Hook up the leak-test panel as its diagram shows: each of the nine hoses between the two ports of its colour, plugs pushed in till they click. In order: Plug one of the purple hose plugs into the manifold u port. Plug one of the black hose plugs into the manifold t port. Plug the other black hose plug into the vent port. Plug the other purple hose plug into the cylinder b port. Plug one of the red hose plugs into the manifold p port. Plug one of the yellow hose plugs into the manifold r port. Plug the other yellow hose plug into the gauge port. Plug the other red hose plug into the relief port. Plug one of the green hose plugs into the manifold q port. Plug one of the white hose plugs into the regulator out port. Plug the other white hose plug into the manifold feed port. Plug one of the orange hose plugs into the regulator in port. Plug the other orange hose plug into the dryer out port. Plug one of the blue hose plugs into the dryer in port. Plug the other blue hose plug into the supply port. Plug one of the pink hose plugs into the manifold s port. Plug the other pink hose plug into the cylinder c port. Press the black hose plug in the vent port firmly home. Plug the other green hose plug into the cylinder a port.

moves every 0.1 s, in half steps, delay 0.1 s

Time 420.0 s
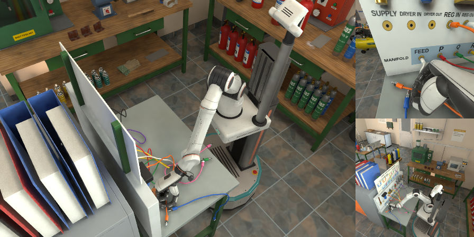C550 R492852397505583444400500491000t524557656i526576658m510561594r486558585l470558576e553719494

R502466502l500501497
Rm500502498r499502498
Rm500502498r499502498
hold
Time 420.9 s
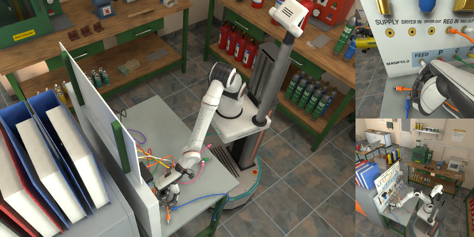C550 R493847398506583445400501490000t524557656i526575658m510564589r486561580l469560572e555716497

R511448511500504502500
R514460514500508500500
R520476519500516500500
R523486521500522500500
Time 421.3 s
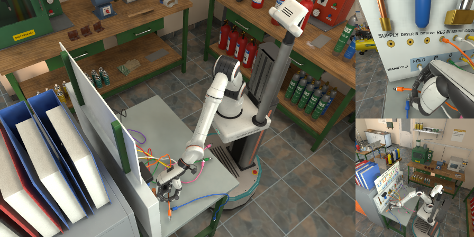C550 R495837400503583444400500495000t524557656i526575658m510564589r486561580l469560572e559711502

R531496528502526500500
R534500531502530500500
R538502535502534500500
R540502535500536500500
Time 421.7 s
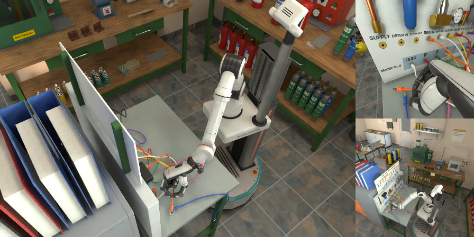C550 R500836405491583444401500516000t524557656i526575658m510564589r486561580l469560572e565708503

R541504538500536498500
R540504535502534498500
R538506535502534500500
R536510533502534500500
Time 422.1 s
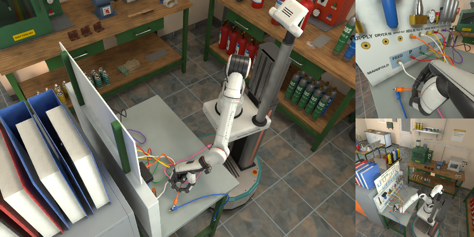C550 R508837413476582448409500542000t524557656i526575658m510564589r486561580l469560572e572708502

R532518530502528498500
R525528523502520498500
R518536518502512498500
R509538509
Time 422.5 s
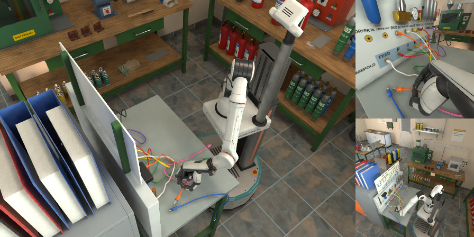C550 R514842419467583454419500558000t524557656i526575658m510564589r486561580l469560572e575710497

R503536504
R503534504500500500500
R503532504
R501530504
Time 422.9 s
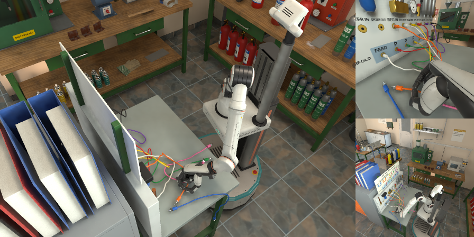C550 R515850420467583455419500559000t524557656i526575658m510564589r486561580l469560572e575714492

R500516502
hold
hold
hold
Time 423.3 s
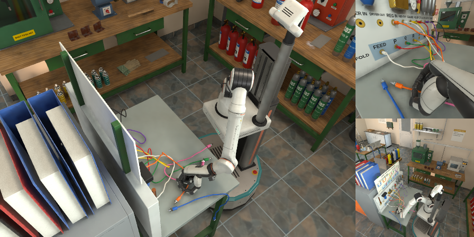C550 R515853420467583455419500559000t524557656i526575658m510564589r486561579l469560572e575716489

hold
hold
hold
Rt503513492i503488491m500499502r500500502l501499502
Rt501502496i501499496m499498509r500496504l500500504
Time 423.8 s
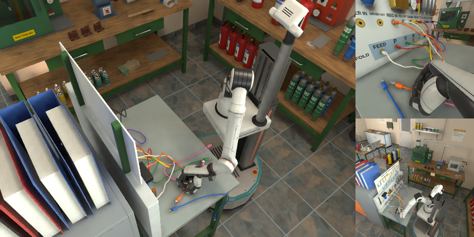C550 R515853420467583456419500559000t524557656i526575658m510564589r486561579l469560572e575716489

Rt500493498i499507498m499499510r500498508l502495508
Rt500491500i498509499m500498511r500498507l501497509
Rt500491501i498509500m500500508r500499507
Rt500494501i499504501m500499505r500500506l500501504
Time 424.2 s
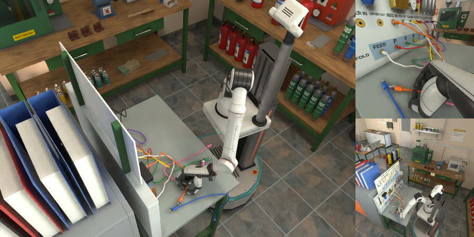C550 R515853420467583456419500559001t524550654i526583656m509561601r486557587l470556581e575716489

Rt500496500m500501503r500500507l500500503
Rt500500501i500499500r500500508
R495502495t500502500r499501508
R490502487r499503507
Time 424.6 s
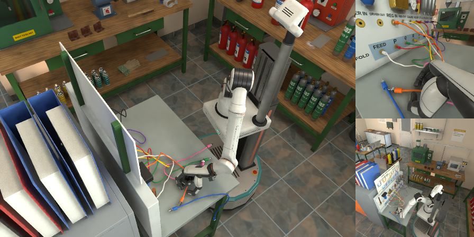C550 R515853420467583456420500559006t524546655i525586657m509562605r486555594l469556585e575716489

R486502482
R484502480
R486504480
R486504480r500500499
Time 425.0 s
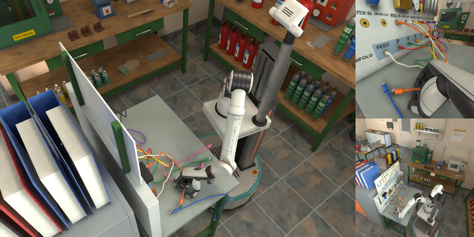C550 R512853416467584456419499559004t524548655i525585657m509562605r485558599l469556585e574718487

R489502489
R495502495r500499498
Rr500501499
Rr500501498
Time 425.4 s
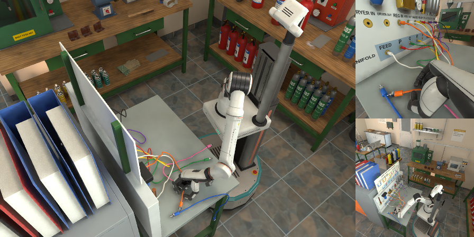C550 R511853414467584456419499559004t524548655i525585657m509562605r485558598l469556585e573719486

Rr501500498
Rr501500498
Rr500499498
Rr500499498
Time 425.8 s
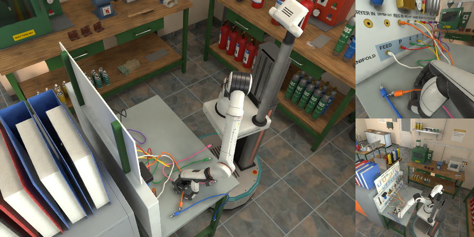C550 R511853414467584456419499559004t524548655i525585657m509562605r486559596l469556585e573719486

Rr500498498
Rr500498498
hold
Rr500499498
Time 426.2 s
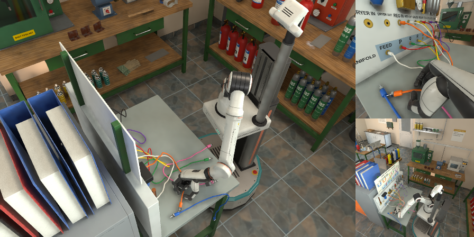C550 R511853413467584456419499559004t524548655i525585657m509562605r486557594l469556585e573719486

hold
hold
hold
Rt500503500i500497500r500500501
Rt500505500i501495500
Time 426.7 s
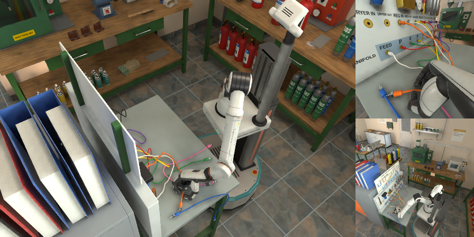C550 R511853413467583456419499559004t524548655i525585657m509562605r486556593l469556585e573719486

Rr500501501
Rt500504500i501495500
Rt500503500i500495500
Rt500503500i500495500
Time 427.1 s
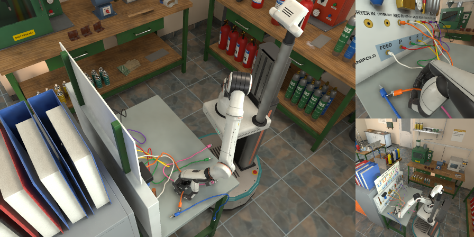C550 R511853413467583456419500559000t524553655i526580657m509562605r486557593l469556585e573719486

Rt500504500i500495500
Rt500505499i501494499
Rt500501499i500498499
Rt501505497i501495497m499500499r500500499l501500499
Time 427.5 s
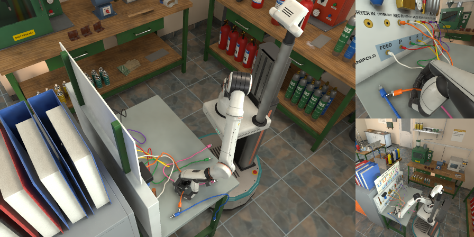C550 R511853413467583456419499559000t524554656i526578658m509562605r486557593l469556585e573719486

Rt501508496i502492496m500499495r500500496l501500496
Rt501510495i502490495
Rm500500495r500500496l501501496
Rm500500495r500500496l501501496
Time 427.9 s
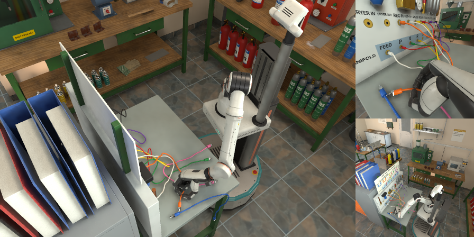C550 R511853413467583456419500559000t525555655i527576657m509561601r486557590l470556582e573719486

Rr500501496
Rm500500496r500501496l500501497
Rm500500496r500501496l500501497
Rm500500496r500501496l500501497
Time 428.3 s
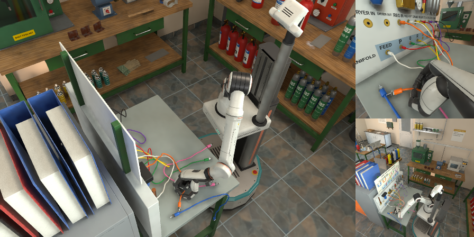C550 R511853413467583455419500559000t525555655i526576657m509562596r486558586l470557578e573719486

Rm500500496r500501496l500501497
Rm500501497r500501497l500501497
R500500502500498500500m500501497r499501497
R501496504504494499500m500502498r499502498
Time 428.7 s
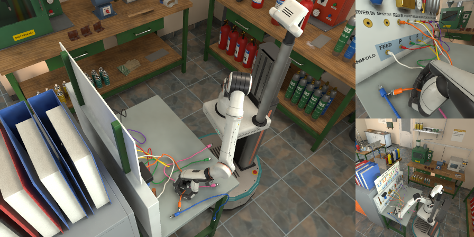C550 R511853413467583455419500559000t525555655i526576657m509562591r486559582l469559574e573719486

R501494508509488495500
R499492510513482492500r500502499l500500499
R499490510517478490500
R499490510517480490500
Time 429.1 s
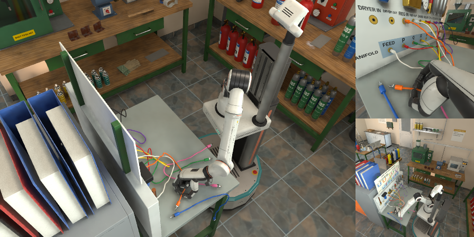C550 R511853415474587458414499551000t525555655i526576657m509564589r486561580l469559573e572717489

R501492510515482490500
R502496514511486493500
R504500519504492497500
R505506521
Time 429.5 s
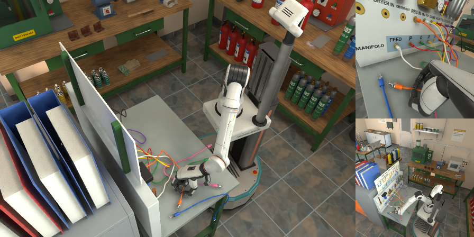C550 R512852417486593466408500539000t525555655i526576657m509564589r486561579l468559572e570714493

R505508521
R502504512
hold
hold
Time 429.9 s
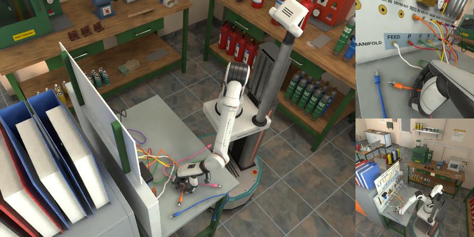C550 R513854421487593466407500537000t525555655i526576657m509564589r486561579l468559572e570713495

hold
hold
Ri501493496l500500501
Rt500504497i501497497m500498504r500498503l501498503
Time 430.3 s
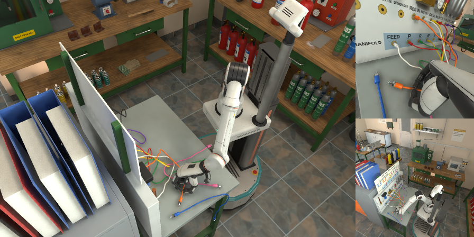C550 R513854421486593466407500538000t525555655i526576657m509564589r486561579l468559572e570713494

Rt500499499i500504499m500499506r500498505l502497507
Rt499495500i499507500m499500510r500497512l501498507
Ri499506500m500499507r500498510l501499505
Rt500496500i499504500m500500504
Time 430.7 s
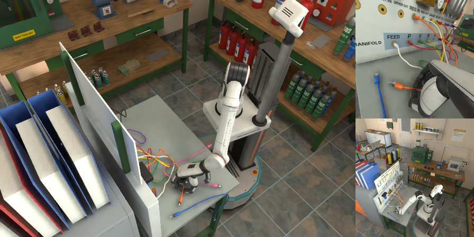C550 R513854421486593466407500538000t525553654i526580656m509563595r486559586l469556578e570713494

Rt500499500i500501500m500500503r500500503l501500502
Rm500500503r500500502l500500502
R500498500i500499500m500500503l500500502
R499498490m500500503l500500503
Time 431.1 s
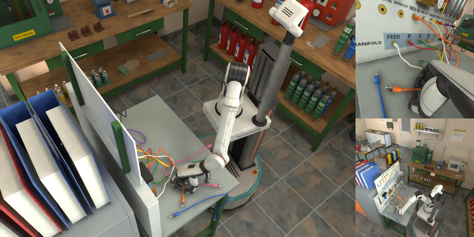C550 R513854421486593466407500538002t524550655i526584657m509562601r486558593l470556582e570713494

R496498481m500500503
R497500477
R497498477m500500502l501499501
R497498479500500500500
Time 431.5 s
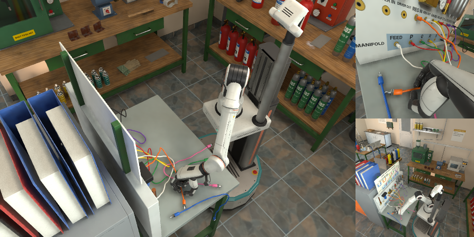C550 R512854417486593467407500538002t524550655i525584657m509562604r486558594l469556584e570714492

R498498484
R499498490
hold
hold
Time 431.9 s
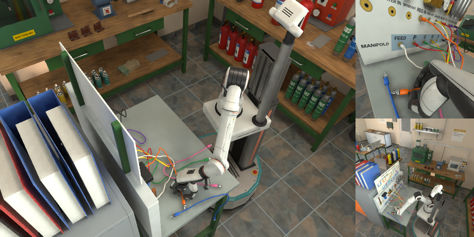C550 R511854413487593467407500538001t524550655i525584657m509562605r486557594l470555585e570716490

hold
hold
hold
hold
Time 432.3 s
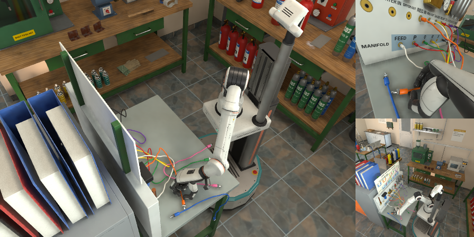C550 R511854413486593467407500538001t524550655i525584657m509562605r486557594l470555585e570716490

hold
R500498498500494500500
R501500494498486500500
R503500492496478501500
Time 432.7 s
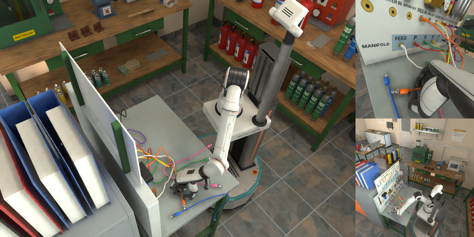C550 R511854412487593467407500536001t524550655i525584657m509562605r486557594l470555585e569716491

R503498490496476501500
R503498490496478501500
R503500492496482501500
hold
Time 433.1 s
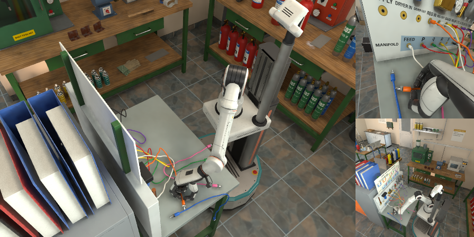C550 R512854410492593463402500520001t524550655i525584657m509562605r486557594l470555585e568715493

hold
R502498502500500500500
hold
hold
Rt500502500i500497500
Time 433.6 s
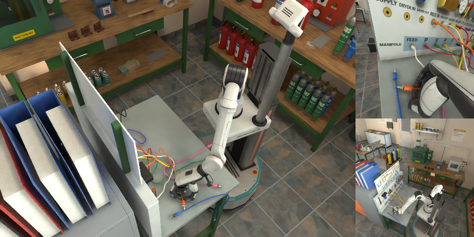C550 R513854409494592462401500516001t524551654i525584657m509562605r486557594l470555585e568714493

Rt500504500i500495500
Rt500504500
Rt500504500i501495500
Rt500503500i501495500
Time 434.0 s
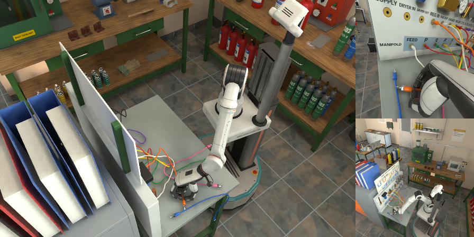C550 R513854409494592462401500516000t524554654i526580657m509562605r486557594l470555585e568714493

Rt500504500i501494500
Rt500504500i501494499
R500500502t500503498i500496497l500500499
Rt501509495i502490494m500500496r500500496l500501497
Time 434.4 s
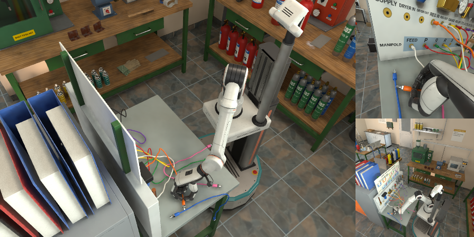C550 R513854409494592462401500516000t525555656i526577658m509562605r486557594l470555585e568714493

Rt501515492i503485491m500499495l501501496
Rr500500496l501501496
Rt500509496i501491495m500500495r500500496l501501496
Rt498507496i498493496m500500495r500500496
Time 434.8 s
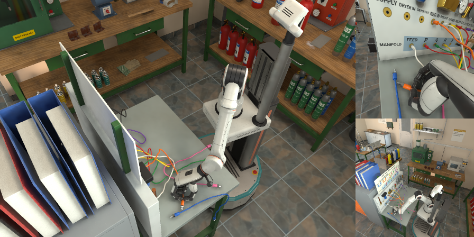C550 R513854409494592462401500516000t527556655i530575657m509561601r486557590l470556581e568714493

Rr500501496l501501497
Rm500500496r500501496l500501497
Rm500500496r500501496l500501497
Rm500500496r499501496l500501497
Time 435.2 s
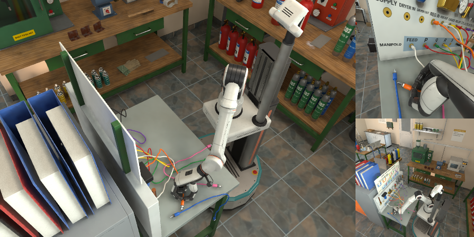C550 R513854409494592462401500516000t525556655i527575657m509561595r486558585l470558577e568714493

R500496502m500501497r499501496l500501497
R500484502m500501497r499501497
R502470502m500502498r500502498
R502464502m500502498
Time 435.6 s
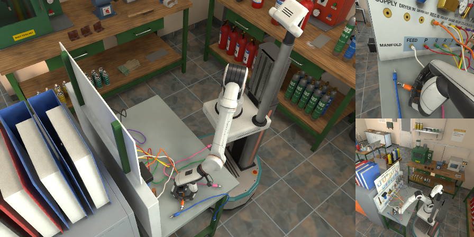C550 R512853409494592462401500516000t525556655i527575657m509562591r486559580l469559573e568714494

R500468502r500502499
R500480502
hold
hold
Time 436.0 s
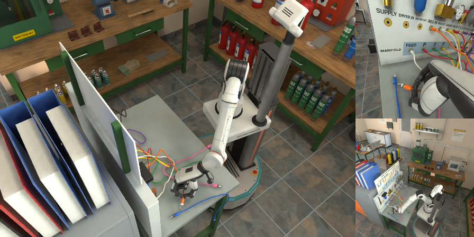C550 R513847409494592462401500516000t525556655i527575657m509564589r486561579l469559573e570711498

hold
hold
R500472502
R502448502498502500500
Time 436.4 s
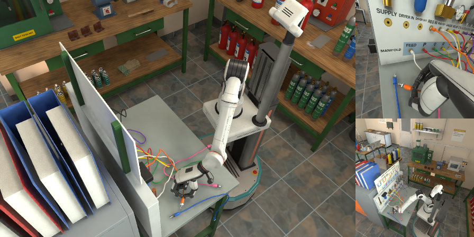C550 R513847409494592462401500516000t525556655i527575657m509564589r486561579l469559573e570711498

R503430510496512501500t500508496i501492496
R502428516496522503500
R499432524495528505500t501510495i502491495
R494440529493532505500t501511494i502489494
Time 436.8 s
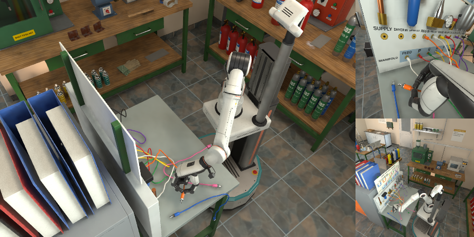C550 R513833410489591460403499525000t525556655i526575657m509564589r486561579l469559573e573706505

R486446526493534505500t501513494i502488493
R475446521493534505500t502514493i503487492
R469444518493534505500t502516492i503486491
R467444518493534505500
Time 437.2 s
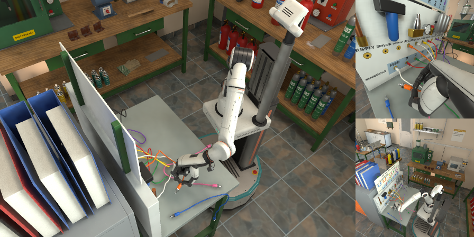C550 R509820416475588459412497548000t525556655i527575657m509564589r486561579l469559573e575703510

R467444518493536505500
R467448518493534505500i501485491
R459460517493534507500
R450474516493534507500t501515492
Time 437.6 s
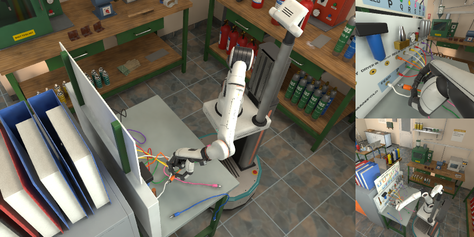C550 R501808419462584462427498569000t526556655i528575657m509564589r486561579l469559573e575703510

R442498509493532505500
R439512500493528505500
R445514487496518503500
R452504480
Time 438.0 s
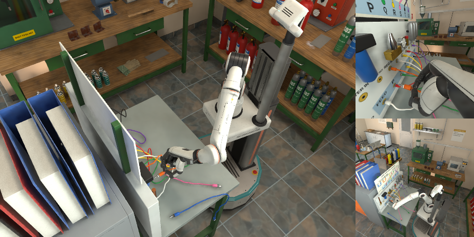C550 R489806421450581468446500584000t525556655i526575657m509564589r486561579l469559573e570708502

R461498477500502502500
R463496477
R465498475
R468498480
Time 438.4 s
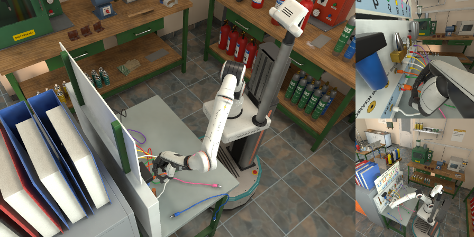C550 R479807415449580470449500586000t525556655i526575657m509564589r486561579l469559573e565713496

R483498490
R496496499
Rt502513493i503487493
Rt501509495i502491495l500501499
